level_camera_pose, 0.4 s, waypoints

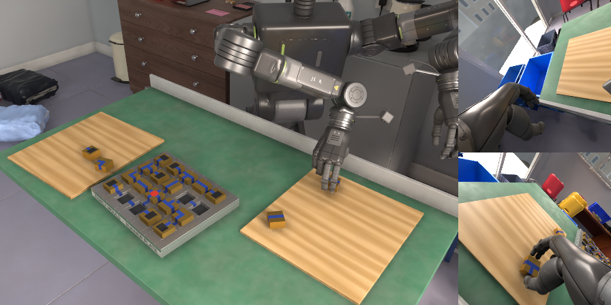R 268 673 853, 0 100 0, -46 0 -89, 44, tips 15 17 124, 24 76 126, 7 76 125, -10 40 66, -21 39 59. L 515 563 845, 0 100 0, -7 0 100, 38, tips 15 -20 124, 24 -73 126, 6 -73 126, -10 -40 66, -22 -39 60. Base. Camera 704, 0 57 82, 100 0 0
R567668463500600500454500411044t500500500i500500500m500500500r500500500l500500500 L629641461500600500493500600038t500500500i500500500m500500500r500500500l500500500 B500500500

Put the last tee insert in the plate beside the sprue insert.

R567668463500600500453500412033t500506500i500494500m500495500r500500499l501500500 L629641461500600500494500600038i499500500m500499500
